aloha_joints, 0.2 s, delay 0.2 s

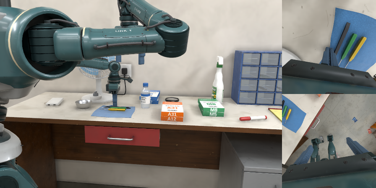R joints 92 43 -63 114 -76 115 -105, 379 -172 395, 0 0 -100, 0 -100 0, 110. L joints 76 20 -88 53 82 -80 -16, 596 170 120, -1 -1 -100, -75 -66 1, 2. Torso joints 373. Base. Camera -247 -827 469, 71 67 -22, 69 -72 1
[1.330, 0.352, -1.541, 0.919, 1.438, -1.388, -0.275, 0.02, 1.608, 0.749, -1.105, 1.990, -1.330, 2.004, -1.841, 1.00, 0.373, 0.000, 0.000, 0.000]

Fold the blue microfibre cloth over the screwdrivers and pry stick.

[1.376, 0.416, -1.589, 1.211, 1.316, -1.411, -0.025, 0.03, 1.608, 0.749, -1.105, 1.989, -1.330, 2.004, -1.841, 1.00, 0.373, 0.000, 0.000, 0.000]
